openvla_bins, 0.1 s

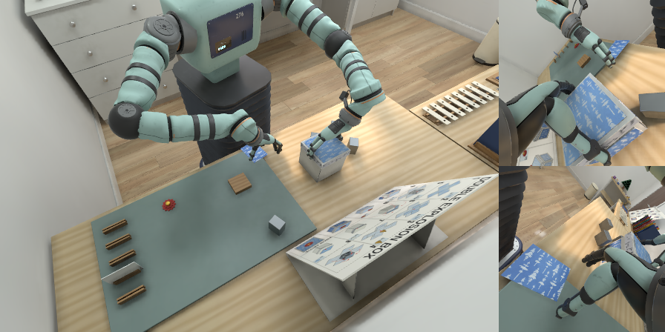R 52 -42 902, -2 64 77, 91 -31 28, 81, tips 13 -11 103, 18 89 104, 3 90 104. L 244 -58 829, 6 59 80, 87 -42 24, 81, tips 13 23 96, 17 -101 96, 4 -101 98. Base. Camera 740, -7 -59 -80

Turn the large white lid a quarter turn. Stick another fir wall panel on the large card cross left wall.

127 126 129 129 139 139 255 128 128 128 128 128 128 128 128 128 128 128 128 128 128 128 255 128 128 128 128 128 128 128 128 128 128 128 128
